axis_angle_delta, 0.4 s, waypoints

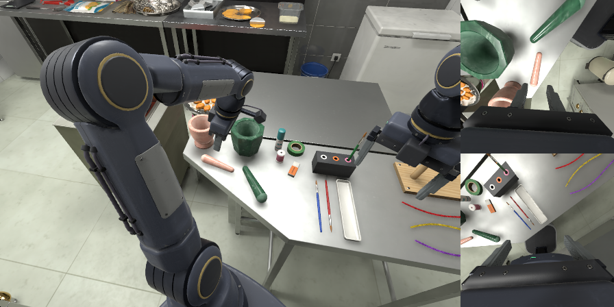R 445 9 258, 0 0 -100, 0 -100 0, 110. L 361 412 132, -7 18 -98, -93 -38 0, 39. Camera 29 55 631, 48 45 -75, 69 -73 0

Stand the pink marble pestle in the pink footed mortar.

right position: 0.0 0.0 0.0; rotation: 0.69 -0.72 -0.02 0.1
left position: 0.6 -1.7 -11.4; rotation: 0.14 0.03 -0.99 5.2
